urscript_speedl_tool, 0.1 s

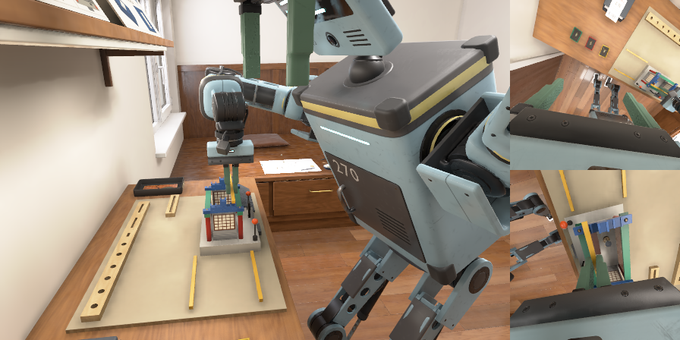R -65 327 781, 0 100 0, -99 0 -13, 7. L 18 18 376, 0 100 0, -37 0 93, 110. Base. Camera 478, -1 34 94, 100 2 0

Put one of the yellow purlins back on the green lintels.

speedl(in_tool([0.000, 0.000, 0.028, 0.00, 0.00, 0.05]), a=5) # right
rq_move(254) # right
speedl(in_tool([0.000, 0.000, 0.000, 0.00, 0.00, 0.00]), a=5) # left
rq_move(0) # left
set_base([0.000, 0.000, 0.00])
